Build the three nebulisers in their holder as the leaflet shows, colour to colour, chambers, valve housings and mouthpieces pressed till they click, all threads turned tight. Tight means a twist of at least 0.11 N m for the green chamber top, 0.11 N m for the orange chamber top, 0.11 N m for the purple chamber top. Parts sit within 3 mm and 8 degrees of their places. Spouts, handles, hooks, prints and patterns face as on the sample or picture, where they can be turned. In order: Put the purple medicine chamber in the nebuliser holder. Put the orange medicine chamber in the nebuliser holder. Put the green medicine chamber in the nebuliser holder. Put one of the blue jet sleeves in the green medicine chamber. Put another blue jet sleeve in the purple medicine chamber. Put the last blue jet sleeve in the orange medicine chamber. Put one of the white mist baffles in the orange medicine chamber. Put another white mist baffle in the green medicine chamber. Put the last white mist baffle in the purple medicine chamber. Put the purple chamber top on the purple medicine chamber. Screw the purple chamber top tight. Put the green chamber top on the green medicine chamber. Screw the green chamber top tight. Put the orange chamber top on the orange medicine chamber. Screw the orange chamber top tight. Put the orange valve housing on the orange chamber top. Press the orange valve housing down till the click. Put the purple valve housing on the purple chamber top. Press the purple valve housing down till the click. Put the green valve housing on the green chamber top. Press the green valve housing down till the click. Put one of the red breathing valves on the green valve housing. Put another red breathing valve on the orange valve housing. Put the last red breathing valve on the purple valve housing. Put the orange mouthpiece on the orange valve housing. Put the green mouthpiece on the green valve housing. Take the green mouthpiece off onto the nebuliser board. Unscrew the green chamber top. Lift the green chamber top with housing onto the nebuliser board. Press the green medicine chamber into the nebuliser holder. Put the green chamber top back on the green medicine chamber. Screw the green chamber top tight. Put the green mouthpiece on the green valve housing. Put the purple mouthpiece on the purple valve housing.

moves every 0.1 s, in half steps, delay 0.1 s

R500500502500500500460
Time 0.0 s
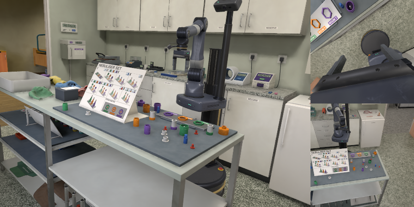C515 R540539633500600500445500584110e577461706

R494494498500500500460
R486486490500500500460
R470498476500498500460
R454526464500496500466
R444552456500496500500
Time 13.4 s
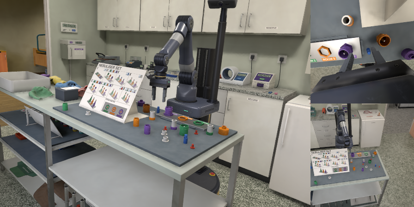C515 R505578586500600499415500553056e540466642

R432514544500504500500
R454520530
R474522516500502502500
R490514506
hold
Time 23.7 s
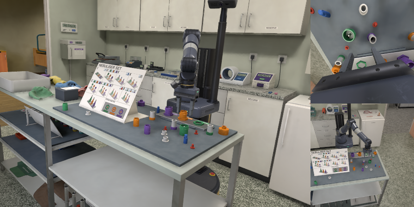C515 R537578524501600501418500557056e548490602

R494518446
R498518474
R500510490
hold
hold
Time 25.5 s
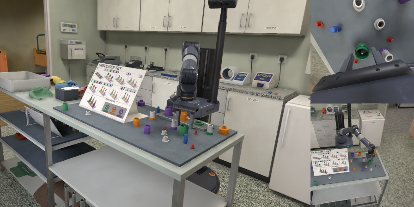C515 R536590511501600500417501556056e547505591

R500498502500500500472
hold
hold
hold
hold
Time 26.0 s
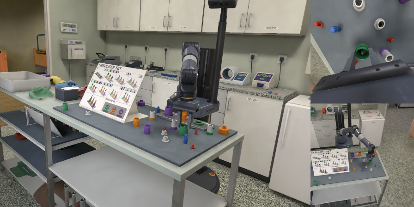C515 R536590511501600500417501556039e547505591

hold
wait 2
R500482504
R502464508
R514456522500494500500
R528462540500484500500
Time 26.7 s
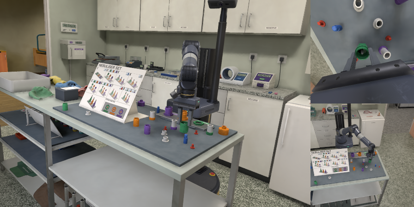C515 R537585512501600500417501555039e547503592

R534470548500474500500
R534480550500468500500
R532488546500466500500
R530490542500466500500
R528490542500464500500
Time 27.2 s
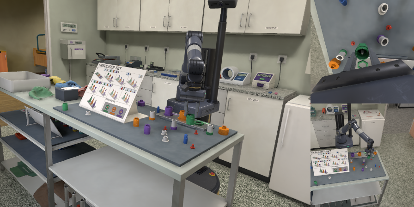C515 R546580524500600500405500531039e551490601

R528492542500464500500
R528492542502466500500
R530494544502466500500
R534500552500468500500
R538504556500472500500
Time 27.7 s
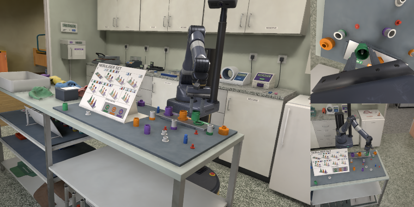C515 R554579535500600500400500498039e555482609

R530512542500482500500
R518518526500492498500
R506514514
hold
hold
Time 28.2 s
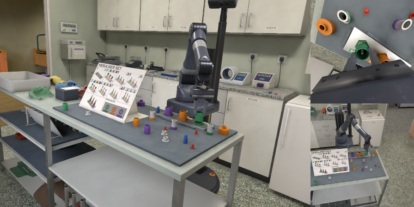C515 R559582543501600500401501487039e558478614

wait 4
R500508502
R500518502
R500520502
R500518502500498500500
R500520502
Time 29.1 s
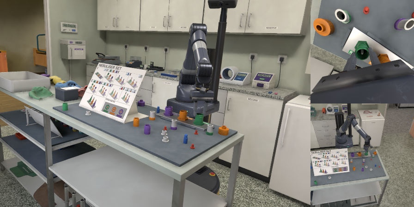C515 R559585543501600500401501487039e558479613

R500520502500498500500
R500528502
R500536502
hold
hold
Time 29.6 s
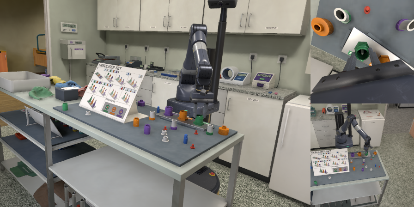C515 R559587543500600500401500486039e558480612

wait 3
R500522502
R500514502
R500504502500500500500
R500498502
R498496502
